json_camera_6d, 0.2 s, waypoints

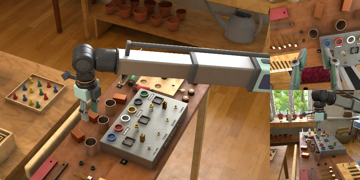R -154 77 1450, 2 76 65, 57 -54 62, 40. Base. Camera 1204, -1 -76 -65
{"arm": {"position": [-0.154, 0.077, 1.450], "rotation": [-0.821, -0.361, 0.442, 0.570, -0.541, 0.618], "gripper": 0.040}, "base": [0.000, 0.000, 0.000]}

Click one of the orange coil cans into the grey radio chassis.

{"arm": {"position": [-0.158, 0.049, 1.518], "rotation": [-0.790, -0.395, 0.468, 0.613, -0.519, 0.596], "gripper": 0.040}, "base": [0.000, 0.000, 0.000]}
